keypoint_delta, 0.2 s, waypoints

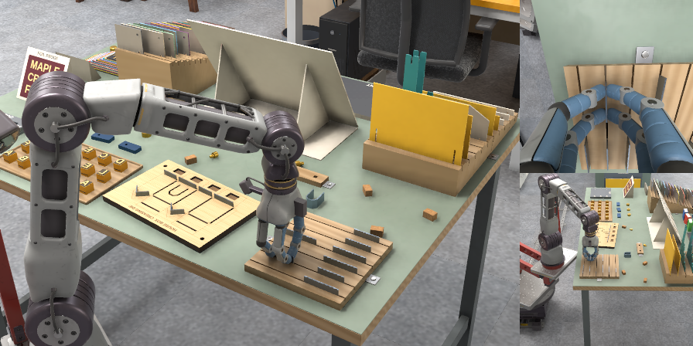R 18 886 1143, -1 100 0, 56 1 83, 0, tips 18 -7 146, 18 7 146, -18 6 146, -18 -7 146. Base. Camera 1758, -1 53 85, 100 3 0

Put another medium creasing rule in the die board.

R500486500500500500500500500t500508496i500488495m500487493r500513493 B500500500
